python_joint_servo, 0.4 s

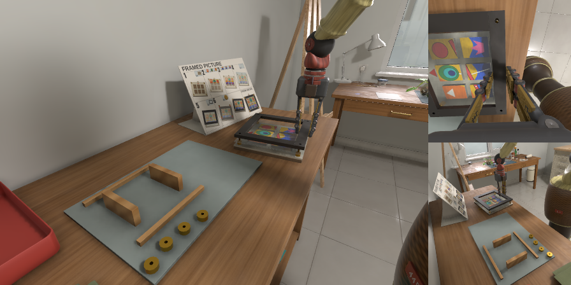R joints 53 13 46 81 0 40 -131, 369 -449 909, 0 0 -100, -98 20 0, 31. Torso joints 249. Base. Camera 490 336 1218, 24 -86 -44, -97 -26 -1
arm.servo_j([0.925, 0.221, 0.807, 1.414, 0.000, 0.701, -2.294])
arm.gripper.move(0.031)
torso.move(0.249)
base.move(0.000, 0.000, 0.000)

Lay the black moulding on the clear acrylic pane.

arm.servo_j([0.926, 0.232, 0.815, 1.412, 0.006, 0.680, -2.300])
arm.gripper.move(0.023)
